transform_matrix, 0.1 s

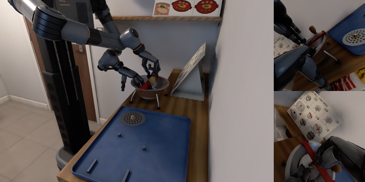R 528 105 154, -2 1 -100, 84 54 -1, 6, tips 22 42 119, 25 63 125, 6 67 124, -13 42 61. L 442 58 57, 17 3 -98, -95 -26 -17, 96, tips 17 13 122, 29 -106 123, 6 -107 125, -18 -107 121. Base. Camera 901 -637 467, -47 76 -45, 85 52 -1
right matrix: -0.545 0.839 -0.018 0.528 0.839 0.545 0.010 0.105 0.018 -0.009 -1.000 0.154; gripper: 0.006; thumb: 0.022 0.042 0.119; index: 0.025 0.063 0.125; middle: 0.006 0.067 0.124; ring: -0.013 0.042 0.061
left matrix: 0.259 -0.951 0.171 0.442 -0.966 -0.257 0.035 0.058 0.011 -0.174 -0.985 0.057; gripper: 0.096; thumb: 0.017 0.013 0.122; index: 0.029 -0.106 0.123; middle: 0.006 -0.107 0.125; ring: -0.018 -0.107 0.121
base: 0.000 0.000 0.000

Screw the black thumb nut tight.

right matrix: -0.539 0.842 -0.020 0.531 0.843 0.539 -0.004 0.098 0.007 -0.019 -1.000 0.150; gripper: 0.051; thumb: 0.015 0.008 0.123; index: 0.026 0.077 0.125; middle: 0.006 0.080 0.124; ring: -0.013 0.040 0.067
left matrix: 0.262 -0.956 0.135 0.441 -0.965 -0.260 0.031 0.059 0.005 -0.138 -0.990 0.049; index: 0.029 -0.105 0.124; middle: 0.006 -0.102 0.127
base: 0.000 0.000 -0.001
